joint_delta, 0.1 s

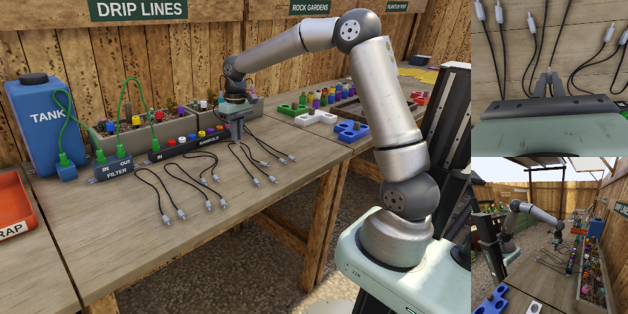R joints 101 29 22 89 -10 69 13, 93 -525 80, 1 9 -100, 100 1 1, 12. Torso joints 382. Camera 695 148 495, -58 -66 -48, -75 66 2

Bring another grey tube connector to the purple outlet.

R507458493553486345496488
